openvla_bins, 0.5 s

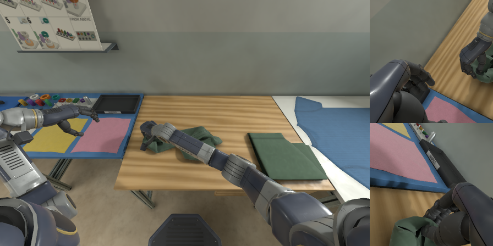R -213 72 739, -23 47 85, -72 -67 18, 1, tips 15 37 125, 22 53 126, 3 54 126, -13 52 123, -29 53 110. L -385 13 524, 15 47 87, -57 76 -31, 60, tips 15 -9 124, 21 -84 125, 4 -84 125, -13 -84 122, -28 -87 109. Base. Head 0 49. Camera 776, 0 -66 -75

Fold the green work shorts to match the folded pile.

128 128 128 128 128 128 161 127 98 132 128 152 129 128 148 129 129 145 126 130 146 127 128 128 128 128 128 128 157 128 128 128 128 128 128 128 128 128 128 128 128 128 128 128 128 128 128 128 128
